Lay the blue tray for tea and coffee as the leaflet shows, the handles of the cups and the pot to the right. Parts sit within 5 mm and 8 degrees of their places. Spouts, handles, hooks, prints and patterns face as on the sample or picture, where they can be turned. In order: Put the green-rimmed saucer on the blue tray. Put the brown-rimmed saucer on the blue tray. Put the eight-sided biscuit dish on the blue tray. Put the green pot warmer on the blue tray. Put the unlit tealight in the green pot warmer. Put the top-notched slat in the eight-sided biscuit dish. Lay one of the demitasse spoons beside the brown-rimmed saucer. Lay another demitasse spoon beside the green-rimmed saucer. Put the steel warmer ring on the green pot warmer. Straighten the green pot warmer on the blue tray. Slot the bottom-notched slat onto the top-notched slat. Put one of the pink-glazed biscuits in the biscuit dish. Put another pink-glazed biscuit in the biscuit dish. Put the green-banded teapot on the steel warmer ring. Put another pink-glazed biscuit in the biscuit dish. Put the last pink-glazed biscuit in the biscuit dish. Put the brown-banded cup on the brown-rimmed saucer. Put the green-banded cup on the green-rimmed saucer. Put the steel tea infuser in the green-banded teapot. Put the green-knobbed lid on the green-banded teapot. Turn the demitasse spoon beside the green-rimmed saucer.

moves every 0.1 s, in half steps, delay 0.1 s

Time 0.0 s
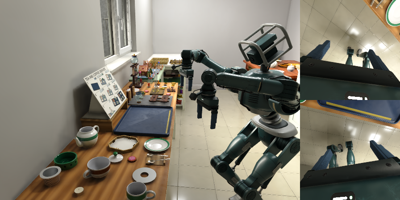C519 R556601602501600500472500596110e589557668 L562608484500600500472500596110e633564464

hold
R500494500 L500494500
R500482500e500482500 L500482500e500482500
R500464500e500464500 L500466500e500464500
R500452500e500454500 L500452500e500454500
R500446500e500454498 L500446500e500454502
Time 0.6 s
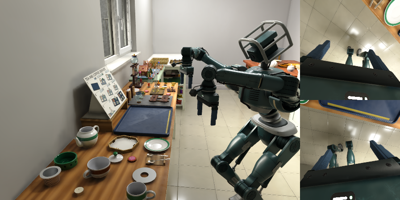C519 R556595602501600500472500596110e589553668 L562602484500600500472500596110e633560464

R500452500e500456498 L500452500e500456502
R500460500e500460500 L500458500e500458500
R500464500e500460500 L500462500e500460498
R500470500e500462502 L500470500e500462498
R500484500e500476502 L500486500e500476496
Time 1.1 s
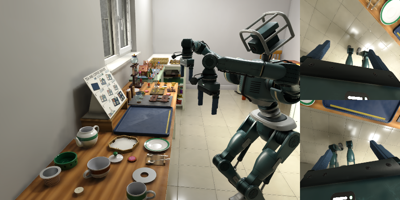C519 R556583602501600500472500596110e589541668 L562590484500600500472500596110e633548464

hold
hold
hold
hold
R516526532 L484526516512492503460
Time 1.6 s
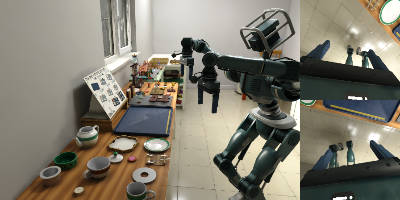C519 R556582602501600500472500596110e589538668 L562589484500600500472500596110e633545464

R533554564 L468554531523486509460
R539566579 L463564538527482509460
R539562577 L463558538529482511460
R539562577 L462560536529482513460
R539562577 L462560536527482513460
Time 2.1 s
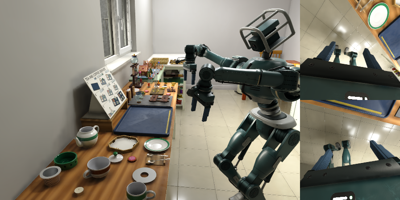C519 R565596619500600500472500596110e596549684 L553603492491597521460477589077e631553462

R541562577 L462558536527482513460
R541562577 L462558536526482515460
R539562579 L460558536526482517460e499538494
R539562579 L460556536526482517468e498538496
R541562577 L460556534524482517500e500548496
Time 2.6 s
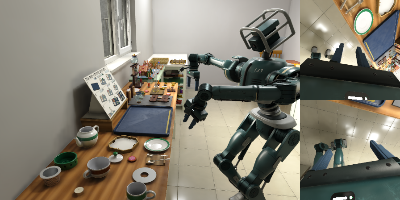C519 R576613640500600500472501596110e614568701 L542619502473587541451451572032e630565460

R539562577 L462556532524482519500e496552498
R538566573 L460556532522482519500
R534568568e596540507 L460556532522482521500
R528562554e580512503 L460556532522484523500
R520552539e555510498 L462558532522484523500
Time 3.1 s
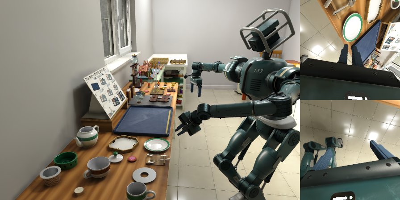C519 R586631659501600500472501596110e640586707 L532634510451571552451429551013e628578460

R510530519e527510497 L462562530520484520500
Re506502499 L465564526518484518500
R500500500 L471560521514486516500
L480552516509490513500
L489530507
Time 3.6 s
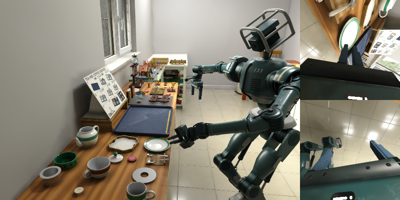C519 R588636663501600500472500596110e648588707 L523650517434552554459415532013e627597466

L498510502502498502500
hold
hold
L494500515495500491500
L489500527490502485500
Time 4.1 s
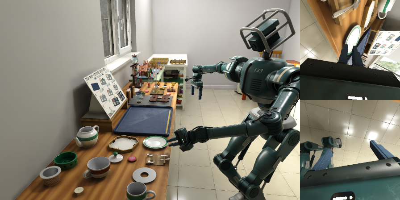C519 R588636663501600500472500596110e648588707 L522653518432551553459414531013e627602468

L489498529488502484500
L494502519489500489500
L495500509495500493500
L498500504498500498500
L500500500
